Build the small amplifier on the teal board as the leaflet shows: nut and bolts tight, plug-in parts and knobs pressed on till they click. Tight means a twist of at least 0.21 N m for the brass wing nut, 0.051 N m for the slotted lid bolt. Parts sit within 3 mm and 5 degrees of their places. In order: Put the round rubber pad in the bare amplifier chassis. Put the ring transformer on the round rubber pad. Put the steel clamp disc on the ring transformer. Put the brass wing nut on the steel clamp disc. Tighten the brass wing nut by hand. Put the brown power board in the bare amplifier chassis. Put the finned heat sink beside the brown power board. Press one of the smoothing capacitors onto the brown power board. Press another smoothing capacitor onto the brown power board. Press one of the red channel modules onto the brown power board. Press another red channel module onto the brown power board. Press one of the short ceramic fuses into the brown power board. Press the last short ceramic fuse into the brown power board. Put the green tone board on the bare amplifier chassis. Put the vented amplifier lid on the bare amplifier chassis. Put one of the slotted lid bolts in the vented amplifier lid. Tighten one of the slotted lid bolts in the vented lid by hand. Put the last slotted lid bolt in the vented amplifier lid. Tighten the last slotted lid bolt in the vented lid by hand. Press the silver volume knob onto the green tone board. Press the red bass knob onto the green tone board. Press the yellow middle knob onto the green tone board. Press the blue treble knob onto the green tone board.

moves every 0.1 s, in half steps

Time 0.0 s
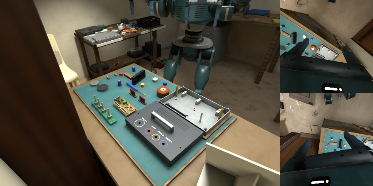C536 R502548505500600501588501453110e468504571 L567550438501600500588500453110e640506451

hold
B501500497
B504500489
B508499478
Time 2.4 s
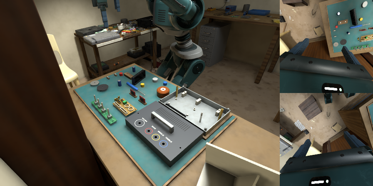C536 R460548565500600501525501403110e486504634 L455550472501600500525500403110e514506427

hold
hold
hold
hold
L500504496500498500462
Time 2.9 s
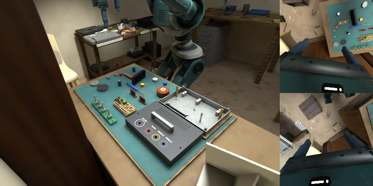C536 R461548565500600501525501403110e486504634 L455550472501600500525500403110e514506427

L497524476500488500500
L493550454500474500500
L490570434500464500500
L488578424500458500500
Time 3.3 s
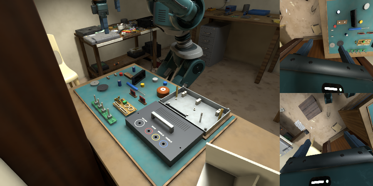C536 R461548565500600501525501403110e486504634 L454559463501600500541500409080e516511422

L488582420500456500500
L489584418500456502500e519534469
L489586418500456502500e517534473
L486586420500456500500e513536478
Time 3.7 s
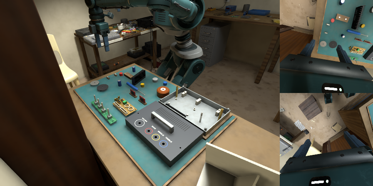C536 R461548565500600501525501403110e486504634 L451577446500600500567500426072e520519415

L486586420500456500500e509538482
L488582420500456502500
L490580424500458502500
L490578430500462500500
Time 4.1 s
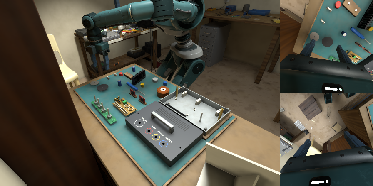C536 R461548565500600501525501403110e486504634 L449595429500600500587500451072e521527412

L492566450500474500500
L495552470500484500500
L498546486
L498542496
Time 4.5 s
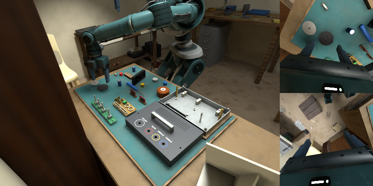C536 R461548565500600501525501403110e486504634 L448607422501600501593500464072e519533412

L498528500498500502500
hold
hold
hold
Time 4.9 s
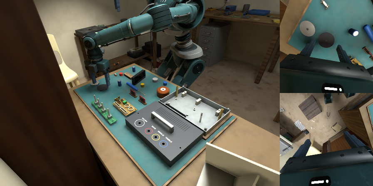C536 R461548565500600501525501403110e486504634 L447611421500600500593500464072e519535412

L500500500
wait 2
L500512504502486500500
L500526508502474500500
L502532506500480500500
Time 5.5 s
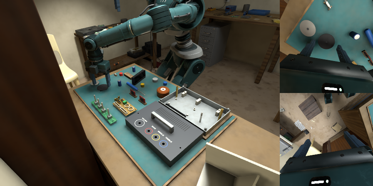C536 R461548565500600501525501403110e486504634 L447613422500600500596500473072e518536412

L502526502500492500500
L500516500
hold
hold
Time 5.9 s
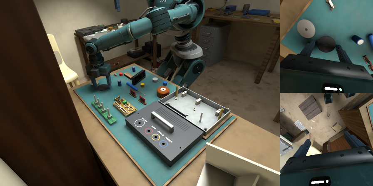C536 R461548565500600501525501403110e486504634 L447617422500600500597500476072e518537412

L500500500500500500476
hold
hold
hold
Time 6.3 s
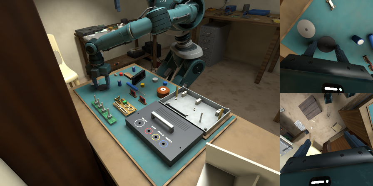C536 R461548565500600501525501403110e486504634 L447617422500600500597500476059e518537412

hold
hold
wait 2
L502472500e502480500
L506446498500496500500
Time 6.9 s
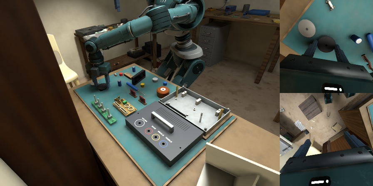C536 R460548565500600501525501403110e486505634 L447613422500600500597501477058e518536412

L529436483500480500500
L557450464500462498500
L582466449500446498500
L596480441500436500500
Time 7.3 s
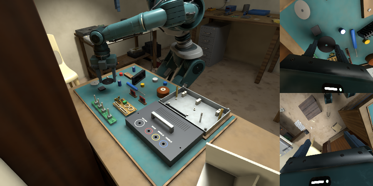C536 R460548565500600501525501403110e486505634 L461604414500600500600500507058e530531406

L602488437500432500500
L602490437502432498500
L602490439502432498500
L604490437500432498500
